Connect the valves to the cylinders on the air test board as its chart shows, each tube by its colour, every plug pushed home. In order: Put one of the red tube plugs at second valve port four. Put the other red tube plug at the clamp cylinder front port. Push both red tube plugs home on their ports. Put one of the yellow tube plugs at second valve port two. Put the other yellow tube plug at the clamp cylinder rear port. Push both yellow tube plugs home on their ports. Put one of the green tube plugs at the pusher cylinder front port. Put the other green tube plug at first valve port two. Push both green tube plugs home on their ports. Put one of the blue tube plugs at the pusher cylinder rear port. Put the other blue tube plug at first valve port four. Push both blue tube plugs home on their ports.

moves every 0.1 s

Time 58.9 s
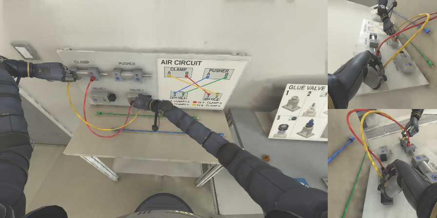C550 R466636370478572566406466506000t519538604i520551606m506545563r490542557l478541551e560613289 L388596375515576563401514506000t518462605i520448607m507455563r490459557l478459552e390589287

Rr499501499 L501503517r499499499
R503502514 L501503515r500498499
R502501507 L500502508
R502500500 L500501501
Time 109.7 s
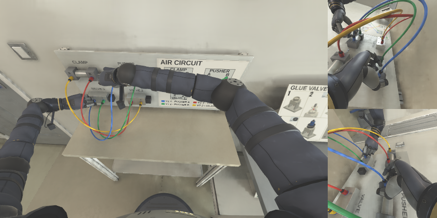C550 R442597365493576565401486506011t517528606i517566607m506543574r490540564l478540558e546563312 L399636368530572562406534505012t517472606i518434608m507456574r490459562l478460558e387599270

Rr500500502 Lr500500502
R501499500l500500501 L501499499r500500502l501500501
Lr500500502
Rt500505500i500495500l501499501 Lt500495500i500505500r500501502l501501501
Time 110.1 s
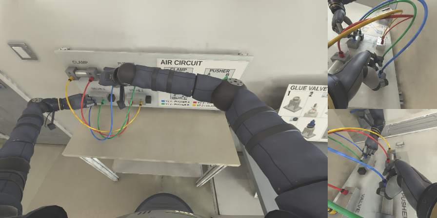C550 R442596365493576565401486506011t517529606i517566607m506543574r490540566l478540559e546563313 L399636368530572562406534505011t517472606i518434608m507456574r490459565l479460559e387599270

hold
Li500505500
Ri500495500 Li500505500
Lt500499500i500505500
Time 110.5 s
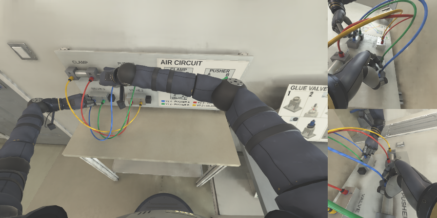C550 R442596365493576565401486506003t517534606i518560608m506543574r490540566l479539560e546563313 L399636368530572562406534505003t517467606i518441608m507456574r490460566l479461559e387599270

Rt500501500i500495500 Lt500498500i500505500
Rt500502500i500495500 Lt500497500i500505500
Rt500503500i500495500 Lt500497500i500505500
Rt500503500i500495500 Lt500497500i501505499
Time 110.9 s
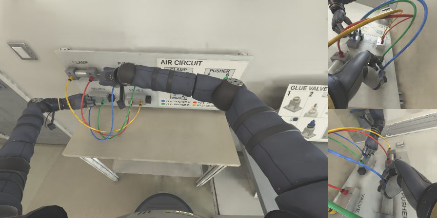C550 R442596365493576565401486506000t517536606i519555608m506543574r490540566l479539560e546563313 L399636368530572562406534505000t517465607i519446609m507456574r490460566l479461559e387599270

Rt500503500i501495499 Lt500497500i501505499
Rt500503500i501494499 Lt500496499i501506498
Rt500504499i500499499 Lt500498498i500504498
Rt500502499i500499499 Lt501488493i502512492m500500498r500500498l500499498
Rt501507496i502492495m500500499r500500499l500500499 Lt503480487i505518486m500500497r500500497l500500497
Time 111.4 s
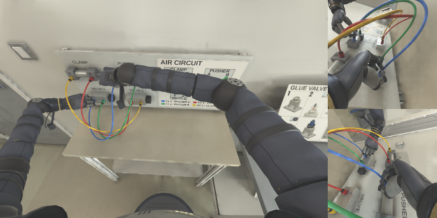C550 R442596365493576565401486506000t517537607i519555609m506543574r490540566l479539560e546563313 L399636368530572562406534505000t518464607i519448609m507456573r490460565l479461558e387599270

Rt502515490i503484489m500500497r500500497l500500498 Lt503477484i505521483m500500497
Rt504522484i505478483l501500497 Lt503478485m500500497r500500497l501500497
R500500501m500500497r500500497 L500500501m500500497r500500497
R501500503t503521486i504481486m500500497r500500497l501501497 L501500504m500500497l501499498
